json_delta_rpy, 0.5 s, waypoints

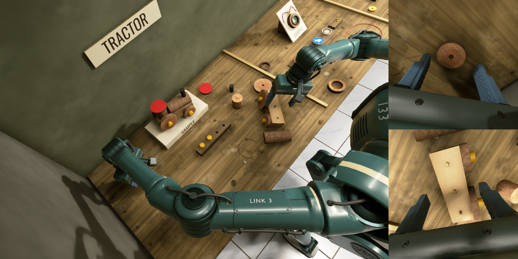R 376 -17 78, 17 21 -96, 64 72 27, 78. L 564 513 47, 6 4 -100, -49 87 0, 68. Base. Camera 140 469 827, 45 -24 -86, -68 -72 -16

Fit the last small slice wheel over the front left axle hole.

{"right": {"position": {"x": 11.0, "y": 6.7, "z": -39.6}, "rotation": {"roll": -0.7, "pitch": -0.3, "yaw": 0.9}}, "left": {"position": {"x": 3.2, "y": -2.5, "z": -33.1}, "rotation": {"roll": 0.6, "pitch": -0.1, "yaw": 0.0}}, "base": {"forward": -0.3, "left": 0.0, "turn_left": 0.0}}
